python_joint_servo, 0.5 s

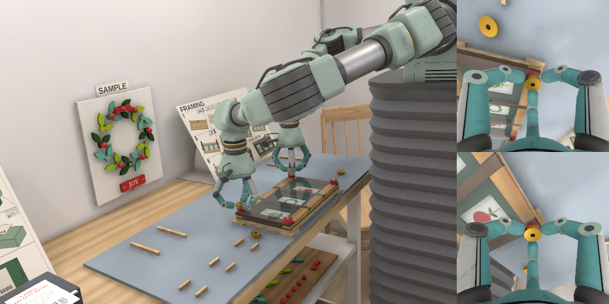R joints 86 -12 -119 77 -108 73 -51, 426 133 53, 0 0 -100, 50 -86 0, 29, tips 0 -22 132, 19 11 132, -19 11 132. L joints 60 67 -81 101 -132 88 55, 427 415 54, 0 0 -100, 71 70 0, 29, tips 0 23 133, 19 -11 132, -19 -12 133. Torso joints 433. Base. Camera -157 1192 492, 59 -76 -28, -80 -59 -9
right.servo_j([1.504, -0.210, -2.069, 1.351, -1.891, 1.278, -0.885])
right.gripper.move(0.029)
right.move_thumb(0.000, -0.022, 0.132)
right.move_index(0.019, 0.011, 0.132)
right.move_middle(-0.019, 0.011, 0.132)
left.servo_j([1.041, 1.171, -1.405, 1.768, -2.297, 1.535, 0.952])
left.gripper.move(0.029)
left.move_thumb(0.000, 0.023, 0.133)
left.move_index(0.019, -0.011, 0.132)
left.move_middle(-0.019, -0.012, 0.133)
torso.move(0.433)
base.move(0.000, 0.000, 0.000)

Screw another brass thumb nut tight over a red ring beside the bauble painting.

right.servo_j([1.545, -0.231, -2.134, 1.351, -1.801, 1.199, -2.076])
right.gripper.move(0.028)
right.move_thumb(0.000, -0.022, 0.131)
right.move_index(0.019, 0.012, 0.132)
right.move_middle(-0.018, 0.011, 0.132)
left.servo_j([0.914, 1.158, -1.234, 1.769, -2.364, 1.610, 2.115])
left.move_middle(-0.019, -0.011, 0.133)
